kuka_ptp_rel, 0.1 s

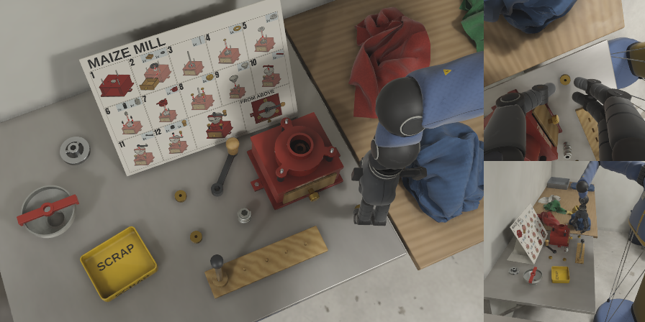R joints 96 64 -121 135 -70 -16 10, 473 -347 74, 0 1 -100, -85 53 0, 31, tips 0 -27 176, 15 26 178, -15 26 178. Torso joints 767. Base. Camera 249 66 1213, 35 -19 -92, -50 -86 -1

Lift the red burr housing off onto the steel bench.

PTP_REL {A1 1.52, A2 0.35, A3 0.99, A4 0.94, A5 -1.48, A6 1.84, A7 0.90}
GRIP(30.9)
SET_torso({t1 2.3})
